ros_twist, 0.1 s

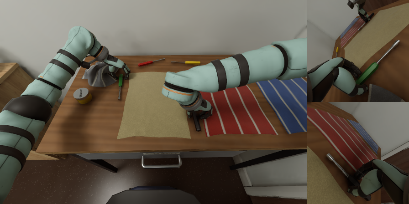R 435 -160 131, 0 0 -100, 4 -100 0, 29, tips 13 19 105, 17 60 105, 4 61 105. L 646 154 131, 0 0 -100, -9 100 0, 29, tips 13 -18 104, 17 -60 105, 4 -60 105. Base. Head 0 39. Camera 210 0 526, 59 0 -81, 0 -100 0

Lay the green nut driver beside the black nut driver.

right_twist: {linear: {x: 0.003, y: 0.000, z: -0.002}, angular: {x: 0.00, y: 0.00, z: 0.00}}
right_gripper: {position: 0.029}
right_thumb: {thumb_x: 0.000, thumb_y: 0.000, thumb_z: 0.000}
right_index: {index_x: 0.000, index_y: 0.000, index_z: 0.000}
right_middle: {middle_x: 0.000, middle_y: 0.000, middle_z: 0.000}
left_twist: {linear: {x: 0.003, y: 0.000, z: -0.003}, angular: {x: 0.00, y: 0.00, z: 0.00}}
left_gripper: {position: 0.029}
left_thumb: {thumb_x: 0.000, thumb_y: 0.000, thumb_z: 0.000}
left_index: {index_x: 0.000, index_y: 0.000, index_z: 0.000}
left_middle: {middle_x: 0.000, middle_y: 0.000, middle_z: 0.000}
cmd_vel: {linear: {x: 0.000, y: 0.000}, angular: {z: 0.00}}
head: {pan: 0.00, tilt: 0.00}
